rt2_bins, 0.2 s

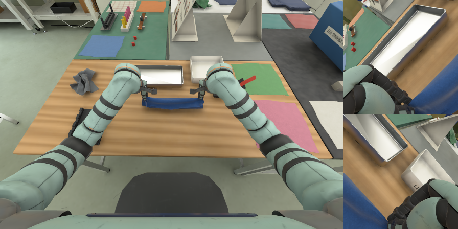R 508 -133 886, -8 0 -100, 100 0 -8, 0, tips 13 33 105, 18 40 105, 4 39 106. L 506 122 884, -10 0 -100, -100 0 10, 0, tips 13 -32 105, 18 -43 106, 3 -40 104. Base. Head 0 52. Camera 135 0 1348, 51 0 -86, 0 -100 0

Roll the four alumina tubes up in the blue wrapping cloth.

0 129 128 128 128 130 128 253 128 128 128 128 128 128 128 128 128 129 128 128 128 128 128 255 128 128 128 128 128 128 128 128 128 128 128 128 128 128
